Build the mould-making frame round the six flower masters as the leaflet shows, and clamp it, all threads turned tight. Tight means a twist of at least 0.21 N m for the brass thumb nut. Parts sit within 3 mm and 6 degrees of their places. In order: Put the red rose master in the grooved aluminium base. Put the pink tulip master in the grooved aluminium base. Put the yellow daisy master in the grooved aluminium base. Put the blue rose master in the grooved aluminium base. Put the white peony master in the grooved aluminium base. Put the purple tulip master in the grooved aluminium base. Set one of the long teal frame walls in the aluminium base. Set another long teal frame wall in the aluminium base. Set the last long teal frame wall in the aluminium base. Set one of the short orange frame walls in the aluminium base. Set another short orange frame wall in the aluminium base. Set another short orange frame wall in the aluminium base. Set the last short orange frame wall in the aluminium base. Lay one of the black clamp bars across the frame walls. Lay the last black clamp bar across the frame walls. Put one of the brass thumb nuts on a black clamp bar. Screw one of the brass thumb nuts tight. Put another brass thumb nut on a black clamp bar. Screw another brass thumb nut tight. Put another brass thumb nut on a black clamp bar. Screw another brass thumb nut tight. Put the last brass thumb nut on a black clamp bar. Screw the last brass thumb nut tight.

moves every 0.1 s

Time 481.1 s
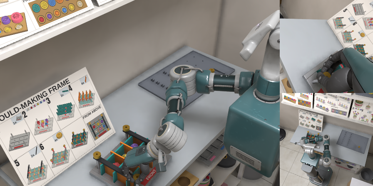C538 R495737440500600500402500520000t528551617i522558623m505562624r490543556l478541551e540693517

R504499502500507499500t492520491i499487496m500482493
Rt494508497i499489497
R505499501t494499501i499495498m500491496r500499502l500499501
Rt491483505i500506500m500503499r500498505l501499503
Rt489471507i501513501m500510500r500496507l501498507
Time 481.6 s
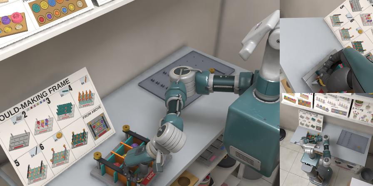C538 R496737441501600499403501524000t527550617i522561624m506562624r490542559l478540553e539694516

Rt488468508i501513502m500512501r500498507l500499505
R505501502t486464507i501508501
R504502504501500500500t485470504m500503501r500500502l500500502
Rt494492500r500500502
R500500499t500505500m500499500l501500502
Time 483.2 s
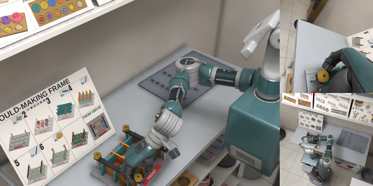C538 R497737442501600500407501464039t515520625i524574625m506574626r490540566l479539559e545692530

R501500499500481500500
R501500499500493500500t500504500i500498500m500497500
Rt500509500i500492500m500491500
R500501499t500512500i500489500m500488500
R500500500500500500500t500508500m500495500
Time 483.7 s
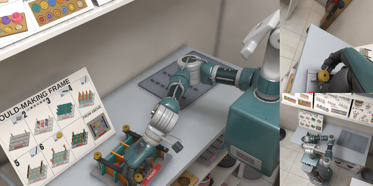C538 R497737442500600500414500449024t515528625i524567625m506566626r490540566l479539559e547692532

Rt501509498i499497499m500496498r500500499l500500499
Rt503523492i498491497m499490495r500500497l500500498
Rt504535484i498484494m499484492l500500497
R501500499t505535483i498483494m499483492r500500497
Rt505536483i497480493m499482492r500500497l501501498
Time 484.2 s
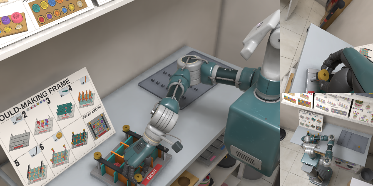C538 R497737442500600500414500449018t515532624i524566625m506564624r490540563l479539556e547693533

Ri496479492r500500497l501501498
Rr500500497l501501498
R500500498500504500500m501485493r500500497l500500498
R500500499500509500500
R500499499500511500500t505535484i498480493m501486494r500501498l500500498
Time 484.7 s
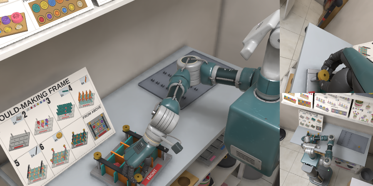C538 R497737442500600500411500454017t513531624i523565625m505562624r490540559l479540553e547693532

R500499499500511500500
R501500499500511500500t507533485i498482494r500501498l500501498
R501500499500511500500t508532486i497483494m500486494r500501499
R500500499500512500500t508530487i497484494l500501499
R500499499501512500500t509529488i497485495m500487494r499501499
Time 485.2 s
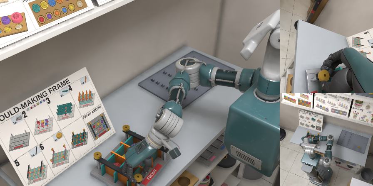C538 R497737442500600499404500472017t510531624i525564625m505563625r490541557l478541551e545694529

R500499499501511500500r499501499
R500499499500511500500t511528489r500501499e496497493
R500499499500511500500t512528489i497487496m500487495r500501499
R500499499500512500500
R500500499500512500500t514528489
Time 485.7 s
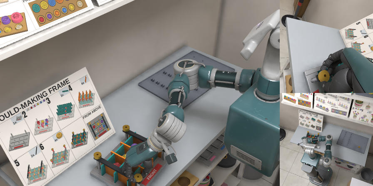C538 R497737442500600499400500490018t509531624i525563625m507564625r490543556l478542551e543693525

R500500500500512500500t514527489
R500500500501511500500t514527490i497489496m499487494
R501500500501511500500t514526490
R501500500500508500500t515526490
Rt512520494i497492497m499490496
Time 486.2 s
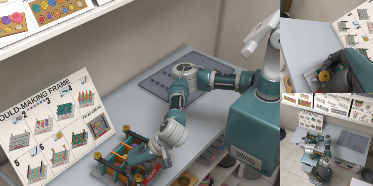C538 R497737441500600499400500508018t510531624i525563625m507565625r490543556l478542551e541694521

Rt504507499i499497499m500496499
Rt500499500i500501500m500499500
Rt500499500i500501500m500501500
Rt501499500i500502500m500502500
Rt501499500i500502500m500503500
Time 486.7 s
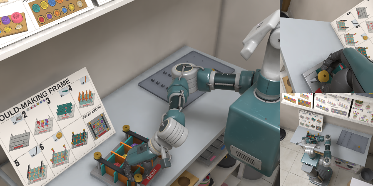C538 R497737442500600499400500509023t509528624i525565625m507567626r490543556l478542551e541694521

Rt501494500i500505500m500505500r500499502l500499501
Rt503492500i499508500m500505500r500497503
Rt504495500i499505500r500498506l501498505
Rr500499504l501499504
Rt502501500m500500499
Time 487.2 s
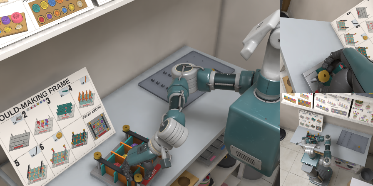C538 R497737442500600499400500509036t513521624i524572625m507572626r490540561l479540555e541694521

Rt502501500r500501504l501499503
hold
Rl500499502
Rr500500502l500500502
R501498499
R501489499
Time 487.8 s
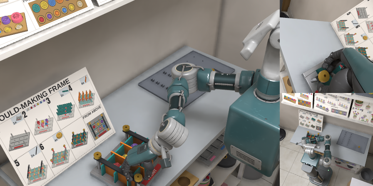C538 R497736442500600499400500509035t515522624i524572625m507572625r490541566l479539559e541694521

R501479501t500498500i500501500m500501500e499486503
R505474509e501476509
R510474519
R517481531
R521489540
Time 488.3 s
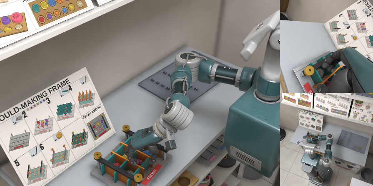C538 R502725451500600499400500509038t515520624i524573625m507573625r490541566l479539559e544686528

R525497548
R528501553e537503549
R529503556e545502551
R529503556501500499500e551501551
R529504556
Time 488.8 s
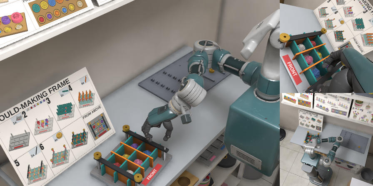C538 R516726479500600500400500509038t515520624i524573625m507573625r490541566l479539559e564687553

R529503556
R529504555
R528504555
R528504555e582500525
R528504555e583496516
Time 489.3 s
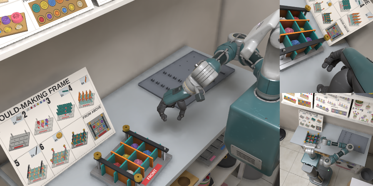C538 R531728509500600500400500509038t515520624i524573625m507573625r490541566l479539559e601689571

R528503555e586495509
R528503555500501500500e584496500
R528503556e580494492
R528504556e573492486
R528504556
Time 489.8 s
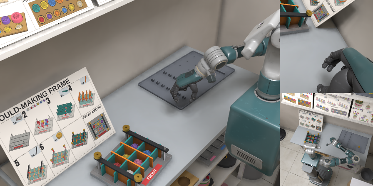C538 R546730538500600500400500510038t515520624i524573625m507573625r490541566l479539559e642686571

R528503556
R528503555
R528504555
R529504555
R529503556
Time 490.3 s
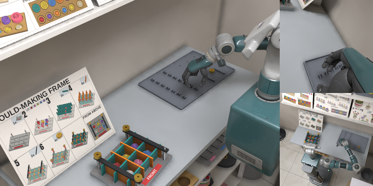C538 R561732567500600499400500510038t515520624i524573625m507573625r490541566l479539559e665683561

R529503556
R528504556501500499500
R528504555
R528503555
R528503555501501500500
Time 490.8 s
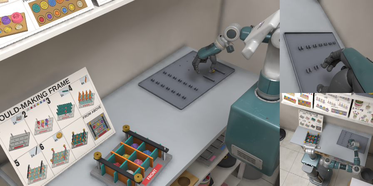C538 R575733597500600500401500510038t515520624i524573625m507573625r490541566l479539559e670682557

R528504554
R527505551
R525506547
R522511542
R518516535e485504511
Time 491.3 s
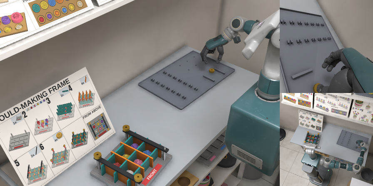C538 R588738622500600500401500511038t515520624i524573625m507573625r490541566l479539559e666684560

R512520522e488503508
R506518510
R502512501
hold
hold
hold
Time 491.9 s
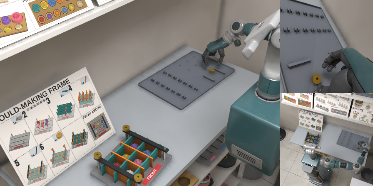C538 R591744627500600500401500511038t515520624i524573625m507573625r490541566l479539559e663685562

hold
hold
R499499498
hold
R499499497
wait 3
R500506499
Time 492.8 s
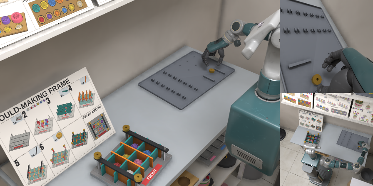C538 R590744626500600501401500511038t515520624i524573625m507573625r490541566l479539559e663685562

R500513499
R500517499
R500516499500500500500
R500515499
R500512498
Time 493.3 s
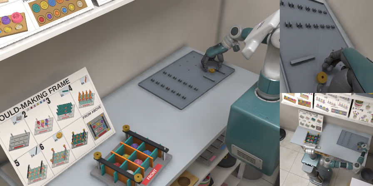C538 R590752627500600500401500511038t515520624i524573625m507573625r490541566l479539559e661687562

R500507498
hold
hold
Rt500503500i500498500m500498500
Rt500505500i500496500m500496500
Rm500496500
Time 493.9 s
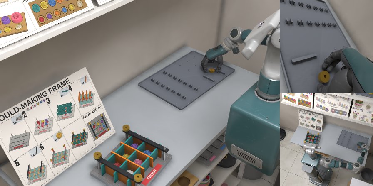C538 R590754626500600500401500511033t515523624i524571625m507571625r490541566l479539559e661687563

Rt500504500i500496500m500496500
Rt500503500i500496500m500496500
Rt500503500i500496500m500496500
Rt500504500i500496500m500496500
Rt500499500i500496500m500496500
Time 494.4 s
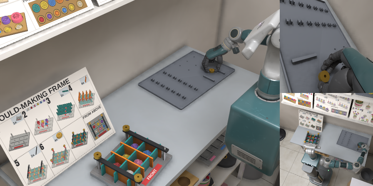C538 R590754626500600500401500511023t515527624i524565625m507565625r490541566l479539559e661687563

Ri500496500m500501500
Rt501514496i499495498m499494497r500500499l500501499
Rt503530490i498490496m499488495r500500497l500500498
Rt503531489i498488496m499487495l501500497
Rt502526491i498488496r500500497l501501497
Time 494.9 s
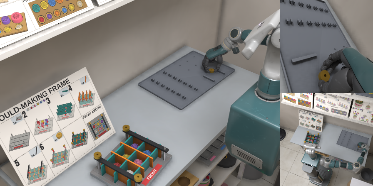C538 R590754626500600500401500511019t516530624i525564625m506564625r490541563l479539557e661687563

Rr500500497l501501497
R500498499i497487496r500500497
R500495499r500500497l500500498
R500490499
R500486498r500501497l500500498
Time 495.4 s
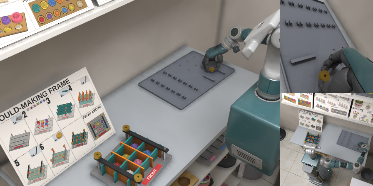C538 R590752627500600500401500511019t515530624i524564625m506564625r490541559l479540553e661687562

R500484498
R500489498
Rr499501498l500501499
hold
hold
R498488496
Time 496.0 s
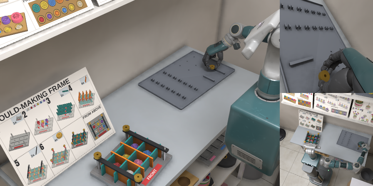C538 R590749626500600500401500511019t515530624i524564625m506564625r490542556l478541551e662686562

R496478490
R491474478t501527490i498486495m500486494r500501499l500501500
R485479465500499500500
R480484455500493500500
R477488449499486500500t502530487i498485494m499485493
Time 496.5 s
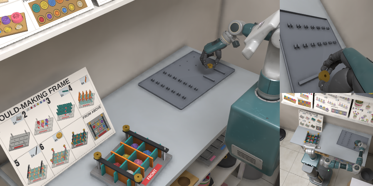C538 R583738611500600501400500505019t514530624i524563625m506564625r490543556l478542551e667683559

R475491445499485500500t503532486i497484494m499484493
R474493442499487500500t504535484i497483494m499482492
R473494440500489500500
R473493440499490501500i497482493m500482491
R473493440499490501500m500481491
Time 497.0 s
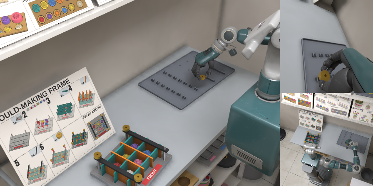C538 R570735582500600500401500483018t514530624i523564625m506564625r490543556l478542551e668683558

R474493441499489500500
R473493440500489500500e486501510
R473493440500489500500e482500512
R473493440499489500500
R474494440499489500500
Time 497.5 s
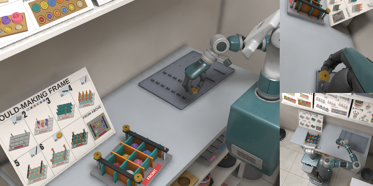C538 R556732552501600500407501464018t514530624i523564625m507564625r490543556l478542551e660684564

R473494441499490501500
R473494441500490501500
R473493440500489500500
R474493440500489500500e447502514
R474493440499489500500e442499511
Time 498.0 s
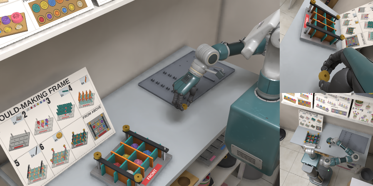C538 R542729522501600500415500447018t514530624i523564625m507564625r490543556l478542551e636687572

R474493440499490501500
R473494440499490501500
R474494440500489500500
R475496443500486500500
R476498446500485501500
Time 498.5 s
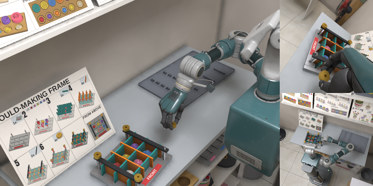C538 R528726492501600499429500430019t514530624i523564625m507564625r490543556l478542551e601687572

R479503451499489501500e446503482
R483508457e457502484
R489514471e473507487
R494517485
R498512495
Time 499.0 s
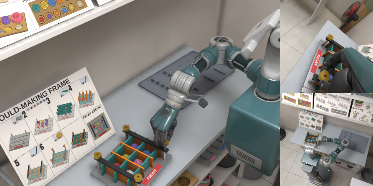C538 R522732477501600499433499425019t514530624i523564625m507564625r490543556l478542551e582690565

hold
hold
R500499498
R500500498
R501503497501500501500
R501507497
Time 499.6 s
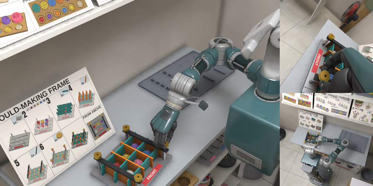C538 R522734477500600499433499426019t514530624i523564625m507564625r490543556l478542551e581691564

R501508497501500501500
R500507498
hold
hold
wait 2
R500501498500513500500
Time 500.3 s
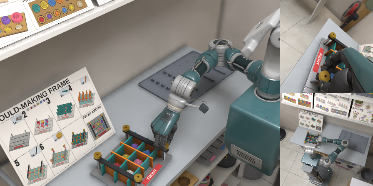C538 R522736477499600499433499426018t514530624i523563625m507564625r490543556l478542551e581692564

R500501498500527499500
R500501498500540499500e488515490
R499501497500549499500t506535484i498483494
R499501497500554500500
R499501497500556500500
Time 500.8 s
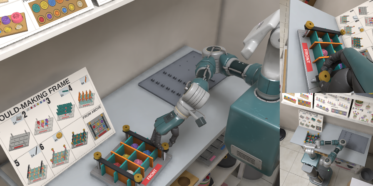C538 R522736476500600499401500486018t513530624i524562625m507564625r490543556l478542551e573698558

R499501497500556499500e452494461
R499501497501556499500e450471461
R499501497502556499500e452454458
R499501498501556500500e461453459
R499501498501556500500t509535484i497485494m499481490
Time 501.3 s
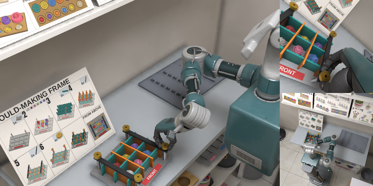C538 R521736476500600499433501575018t512530624i524562625m507564625r490543556l478542551e550685539

R499501498501555499500
R499501498501549499500e485468472
R499501498500539500500t506528489i498487495m498484493e491478479
R499500498500523500500t502511497i499495499m499493498
Rt499499500i500499500m500500501
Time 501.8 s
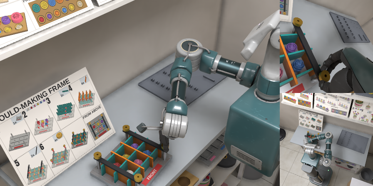C538 R521736476500600500501500600019t514530624i524563625m507565625r490543556l478542551e543672526

R499501498500502500500t499499500i500501500m501501500
R500501498500501500500t500498500i500501500m501501500
Rt500498500i500502500m500501499
Rt501495500i500504500m500504499r500500501l500500501
Ri499505500m499504500r500498504l501498503
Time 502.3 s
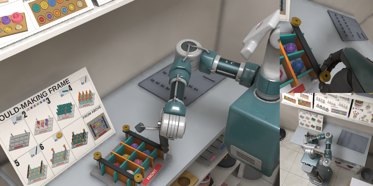C538 R521736476500600500503500600027t513526624i524567625m507569625r490543556l478542551e543672526

Rt502498500m499504500r500499503l500499503
Ri500501500m499500500r500498506l501498505
R500500500500498500500t501497500i500503500m500501500r500500504l500499503
R501499500500487500500i500504500m500502500r500500504l500500503
R502498500500474500500r500500502l500500502
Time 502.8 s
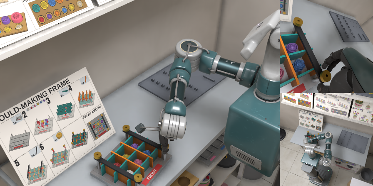C538 R521736476500600499496501600036t515521624i524572625m507573625r490541563l478540557e543672526

R503498500500459500500r500500502e511491519
R502499499500448500500r500500502l501500501e516500528
R502500500500442500500l501500501e524501539
R501500500500441500500r500499501
R501500500500442500500e538500547
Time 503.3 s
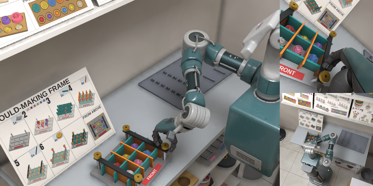C538 R521736476501600500420501560038t515520624i524574625m507574625r490541566l479539559e553669541

R501500500499442501500
R501500500499441500500
R501500501499442500500e549492536
R500500500499448500500
R500500500499455500500
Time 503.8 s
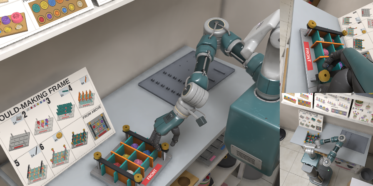C538 R522736477501600501407501464038t515520624i524574625m507574625r490540566l479539559e574667560

R499500499499460500500
R499500499499464500500
R498499500499467500500
R498499499499469500500e501520505
R498500498499467500500e498549508
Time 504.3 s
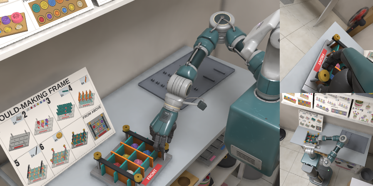C538 R521736477500600500447500415038t515520624i524574625m507574625r490540566l479539559e578664562

R499501499499460500500e492565503
R499500499500454500500
R500500498500448500500
R499499497500443500500
R500501498500441500500
